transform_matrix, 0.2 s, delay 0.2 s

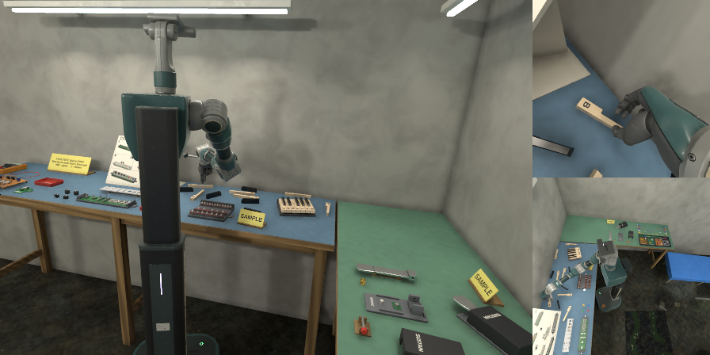R 679 -80 47, 0 0 -100, 100 -2 0, 20, tips 15 29 124, 24 64 125, 6 65 125, -10 40 66, -21 39 59. Base. Camera -1089 -217 590, 95 -13 -28, -12 -99 5
matrix: 0.015 1.000 -0.004 0.679 1.000 -0.015 0.000 -0.080 0.000 -0.004 -1.000 0.047; gripper: 0.020; thumb: 0.015 0.029 0.124; index: 0.024 0.064 0.125; middle: 0.006 0.065 0.125; ring: -0.010 0.040 0.066; little: -0.021 0.039 0.059
base: 0.000 0.000 0.000

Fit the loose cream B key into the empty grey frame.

matrix: 0.016 1.000 0.003 0.679 1.000 -0.016 -0.003 -0.082 -0.003 0.003 -1.000 0.036
